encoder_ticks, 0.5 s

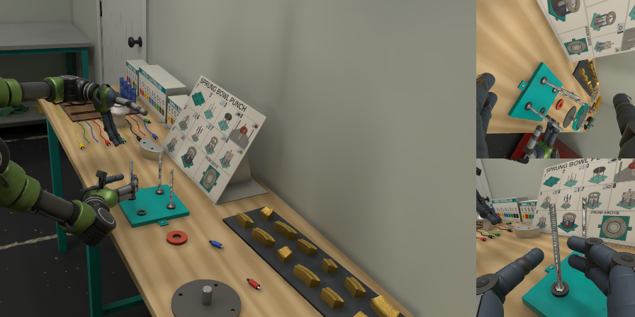R joints -11 -9 57 106 -73 -44, 424 12 86, 79 61 1, 61 -79 0, 26, tips 0 -22 145, 12 21 147, -12 21 147. L joints 28 -10 90 95 -77 83, 493 196 166, 49 -62 -61, 43 -43 79, 126, tips 0 75 145, 12 -74 147, -12 -74 147. Torso joints 835. Base. Camera 67 -1187 783, 46 77 -44, 88 -48 9
1925,1950,2698,3254,1217,1544,26,0,-22,145,12,21,147,-12,21,147,2366,1939,3072,3126,1167,2988,126,0,75,145,12,-74,147,-12,-74,147,835,0,0,2048

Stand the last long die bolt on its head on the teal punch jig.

1946,1809,2890,3225,1213,1598,26,0,-22,145,12,21,147,-12,20,146,2365,1941,3070,3126,1167,2988,126,0,75,145,12,-74,147,-12,-74,147,835,0,0,2048
